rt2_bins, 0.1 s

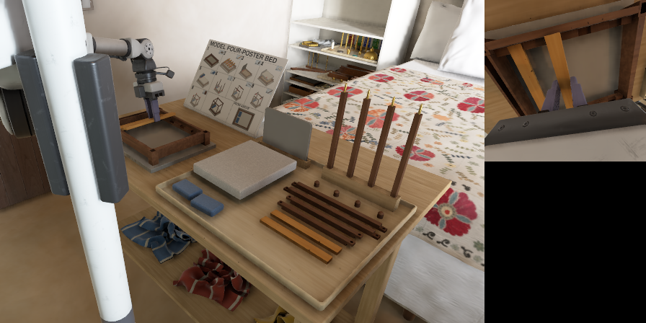R 855 97 81, -10 -18 -98, -53 -82 20, 21. Base. Camera -222 -400 571, 86 15 -49, 19 -98 5

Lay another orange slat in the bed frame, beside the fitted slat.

0 128 128 123 128 130 128 230 128 128 128
